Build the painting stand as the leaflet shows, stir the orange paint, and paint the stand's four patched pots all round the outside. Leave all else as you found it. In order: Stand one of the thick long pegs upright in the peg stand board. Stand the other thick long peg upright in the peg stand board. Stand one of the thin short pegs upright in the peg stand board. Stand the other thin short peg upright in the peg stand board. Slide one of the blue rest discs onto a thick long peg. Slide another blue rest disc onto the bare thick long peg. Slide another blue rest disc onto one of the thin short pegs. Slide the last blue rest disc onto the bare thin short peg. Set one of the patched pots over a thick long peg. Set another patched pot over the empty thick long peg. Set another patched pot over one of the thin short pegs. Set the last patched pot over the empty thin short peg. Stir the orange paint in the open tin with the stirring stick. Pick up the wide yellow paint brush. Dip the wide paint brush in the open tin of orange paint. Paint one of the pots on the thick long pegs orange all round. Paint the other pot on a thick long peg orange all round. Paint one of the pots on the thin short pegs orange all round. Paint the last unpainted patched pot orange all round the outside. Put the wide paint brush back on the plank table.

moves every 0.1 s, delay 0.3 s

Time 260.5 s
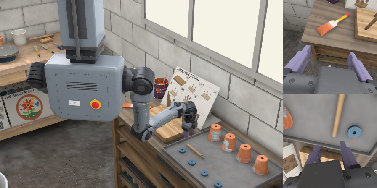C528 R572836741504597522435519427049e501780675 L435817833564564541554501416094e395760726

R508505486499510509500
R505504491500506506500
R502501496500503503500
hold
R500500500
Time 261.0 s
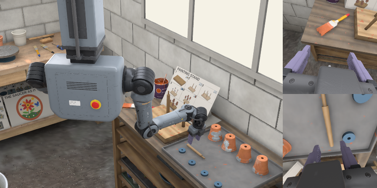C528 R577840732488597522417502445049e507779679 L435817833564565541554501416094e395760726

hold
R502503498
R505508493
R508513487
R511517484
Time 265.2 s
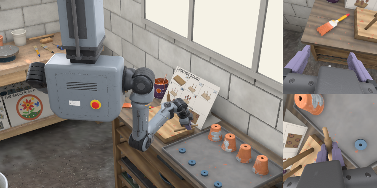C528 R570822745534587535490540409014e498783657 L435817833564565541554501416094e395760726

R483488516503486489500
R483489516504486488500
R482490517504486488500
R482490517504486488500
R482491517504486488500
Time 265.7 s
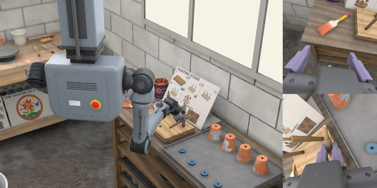C528 R562815755541577549524543413014e498783650 L435817833564565541554501416094e395760726

R482491517504486488500
R481492517505486488500
R481494516505486488500
R481495516504486488500
R481496516504487488500
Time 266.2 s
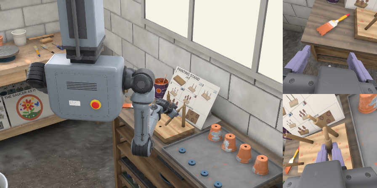C528 R552810764542562566556539427014e500783644 L435817833564565541554501416094e395760726

R482497515505487488500
R481499515505487487500
R482501515505487487500
R483502516505487488500
R485504515505487487500
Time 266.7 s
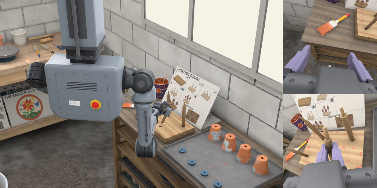C528 R541808773536547580580528447014e505782641 L435817833564565541554501416094e395760726

R485507514505487487500
R487511513505488487500
R489515512504489488500
R493519508503493492500
R497520503502497496500
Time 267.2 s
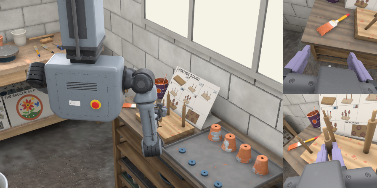C528 R532810782525531592595509471014e512782642 L435817833564565541554501416094e395760726

R498513500
hold
R500501500
hold
hold
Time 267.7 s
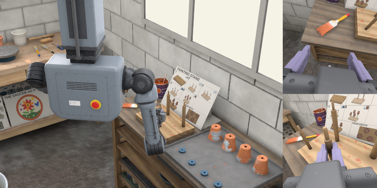C528 R530819785520525595598499480014e516782645 L435817833564565541554501416094e395760726

R501503501499500501500
R501507501
R501509501
R500509500
R500511500
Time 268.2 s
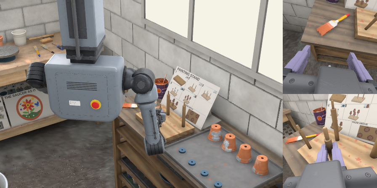C528 R530820785520526595598500480014e516782646 L435817833564565541554501416094e395760726

R500513500
R500514500
R500513500
R500508500
hold
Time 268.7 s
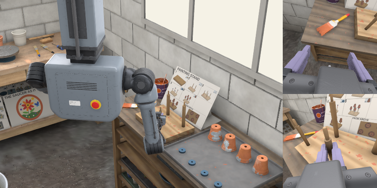C528 R530826785520526595598500480014e515782648 L435817833564565541554501416094e395760726

hold
R500502500499500501535
hold
R499502500500500500500
hold
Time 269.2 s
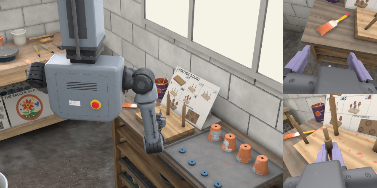C528 R530829785519526595598500480014e514782649 L435817833564565541554501416094e395760726

R500499500
hold
R500497494
R498493486
R498490474499501501514
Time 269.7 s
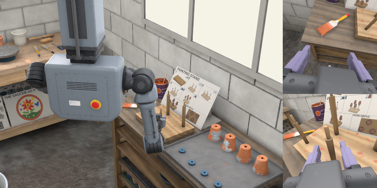C528 R530829785519526595598501480049e514782649 L435817833564565541554501416094e395760726

R499487465498504502500
R503489461497509504500
R509494462496513506500
R514497465495515507500e483495475
R517499466495516507500
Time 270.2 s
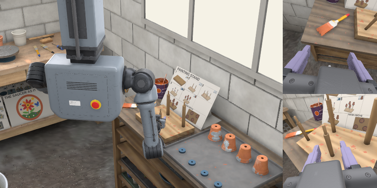C528 R529824772523529593597503475054e513781637 L435817833564565541553500415094e395760726

R518500466495516508500
R519501466495515508500
R521502466495515508500
R522503466494516508500
R522504467494516508500
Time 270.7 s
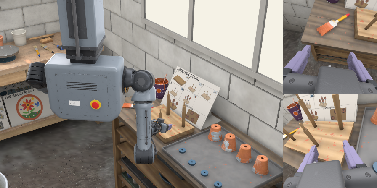C528 R537823752543542580585512448063e503778623 L435817833564565541553501416094e395760726

R523504467495515507500
R525505466495515508500
R525506466494515508500
R525505467494515508500
R526506467494516508500
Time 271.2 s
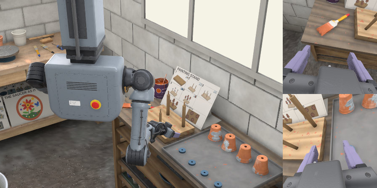C528 R549825733556557560564517425063e495775617 L435817833564565541554501416094e395760726

R526507467495516508500
R526507466495515508500
R527508465495515508500
R528508466495516508500
R527508466495516509500
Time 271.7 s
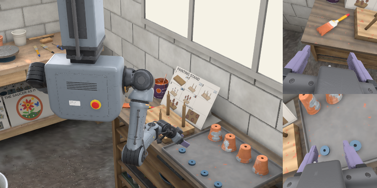C528 R563828714560571537536517408063e491775617 L435817833564565541554501416094e395760726

R526508465496515509500e508503504
R526509464496515509500e507503505
R526509463496515508500
R526509464497515509500
R525509463497516509500
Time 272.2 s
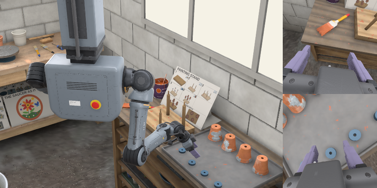C528 R578833694554583513505512401063e493776619 L435817833564565541554501416094e395761726

R524509462497516509500
R523509462498515509500
R520509462499514509500
R518508463499514509500
R515506468500512508500
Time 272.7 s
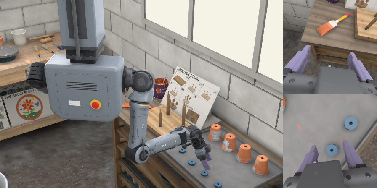C528 R592838673539592494474505404063e495779627 L435817833564565541554501416094e395760726

R511504476500509506500
R505503485500506504500
R502501493
hold
hold
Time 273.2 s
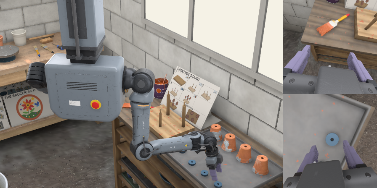C528 R599842656523596487453500412063e500782638 L435817833564564541554501416094e395760726

R503507498
R506515497
R505520497
R504521497
R502520498
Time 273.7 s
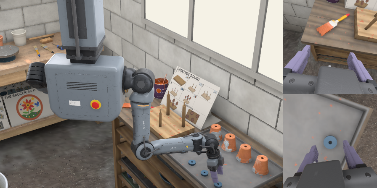C528 R600844654523597487452500412063e501782639 L435817833564565541554501416094e395760726

R501516500
R500509500
hold
hold
R500500500500500500460
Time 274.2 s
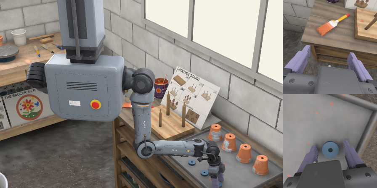C528 R602854654522597487452500412063e503783643 L435817833564565541554501416094e395760726

R499500500500500500460
R500500500500500500460
hold
R500500500500500500460
R500500500500500500490
R500500500500500500490
R500500500500500500490
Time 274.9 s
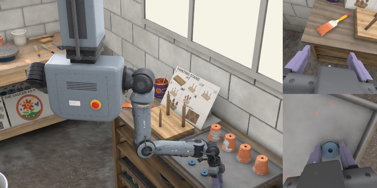C528 R602855653523597487452500412041e503783644 L435817833564565541554501416094e395760726

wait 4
R500489500
R499478503500499500500
R497472513500494499500
R493471525499488499500
R488473535498485499500
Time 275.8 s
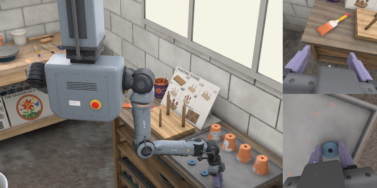C528 R602851654523597487452500412041e503783643 L435817833564565541554501416094e395760726

R486475541498484499500
R484479544499483500500
R482481545500483500500
R481483546500484500500
R480485546500485501500
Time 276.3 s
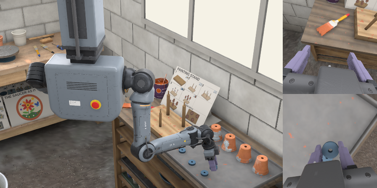C528 R596836671527596491475498403041e501781635 L435817833564565541554501416094e395760726

R480486546500485501500
R479487547501485501500
R479489547501485501500
R478490547501486501500
R478489547501486501500
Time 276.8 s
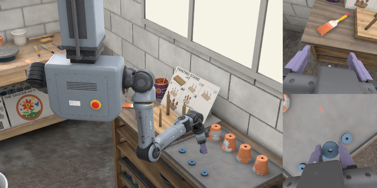C528 R585828697529596499505497400041e508780631 L435817833564565541554501416094e395760726

R478490546501486501500
R478491547501486501500
R478491547501486501500
R479490547501486501500
R479490547502487501500
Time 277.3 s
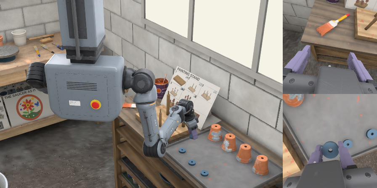C528 R574822723526596508532499405041e516781639 L435817833564565541554501416094e395760726

R479491547502487501500
R479491547501486501500
R480490548501486501500
R480490548501487501500
R480489547501487501500
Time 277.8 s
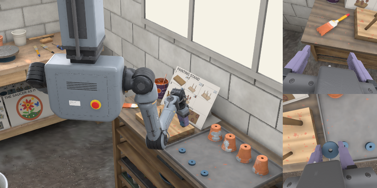C528 R562817749522596516556501417041e519782656 L435817833564565541554501416094e395760726

R482488547501486500500
R483488548501486500500
R484487548501486500500
R485486548501486500500
R487485548500486499500
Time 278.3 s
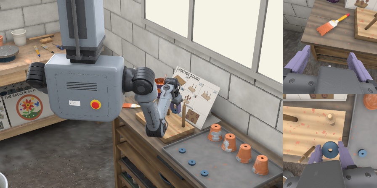C528 R552811776516596522576503435041e518778677 L435817833564565541554501416094e395760726

R489483548500486499500
R491481547500486499500
R493481544499486499500
R496481540499487499500
R498484530499490499500
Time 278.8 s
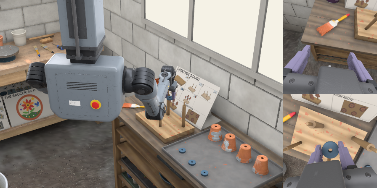C528 R545803803510596525591502457041e518767700 L435817833564565541554501416094e395760726

R500488520500493499500
R500494510500496500500
hold
hold
hold
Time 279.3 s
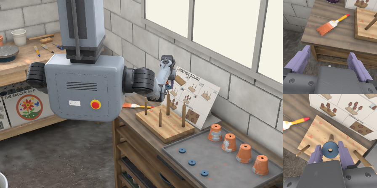C528 R544794820507597525597499476041e520749718 L435817833564565541554501416094e395760726

hold
R502507501
R504515501
R503515500
R501511500
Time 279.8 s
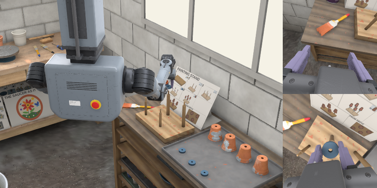C528 R544794821506597525597500476041e520748719 L435817833564565541554501416094e395760726

R500512500
R500514500
R500515500
R500514500
R500509500
